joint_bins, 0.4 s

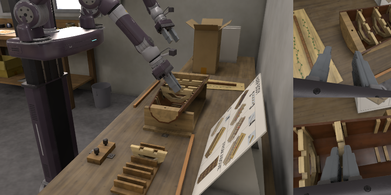R joints -24 38 65 37 -80 12 -85, 608 2 137, 63 5 -78, 8 -100 0, 10. L joints 43 11 50 91 83 42 40, 461 355 268, 65 -31 -69, -43 -90 0, 40. Torso joints 839. Base. Camera 920 -926 516, -40 82 -40, 90 43 -2

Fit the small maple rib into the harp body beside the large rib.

129 131 131 123 126 127 130 1 128 128 128 128 128 128 128 109 128 128 128 128
